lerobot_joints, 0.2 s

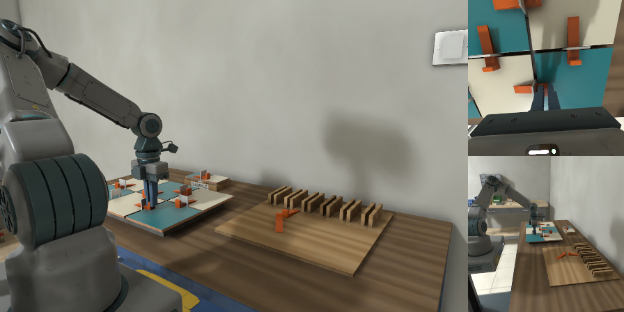R joints -84 50 -66 115 -122 -56 167, 429 263 882, 0 1 -100, 0 -100 -1, 7. Torso joints 504. Base. Camera -133 -457 1202, 78 58 -21, 59 -80 -2
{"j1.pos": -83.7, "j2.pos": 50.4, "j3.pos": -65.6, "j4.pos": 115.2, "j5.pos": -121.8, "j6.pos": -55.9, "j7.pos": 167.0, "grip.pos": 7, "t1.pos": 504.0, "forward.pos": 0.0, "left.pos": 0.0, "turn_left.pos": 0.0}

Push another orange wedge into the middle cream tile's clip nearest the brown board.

{"j1.pos": -83.6, "j2.pos": 50.3, "j3.pos": -65.6, "j4.pos": 115.4, "j5.pos": -121.7, "j6.pos": -55.8, "j7.pos": 166.7, "grip.pos": 0, "t1.pos": 504.1, "forward.pos": 0.0, "left.pos": 0.0, "turn_left.pos": 0.0}
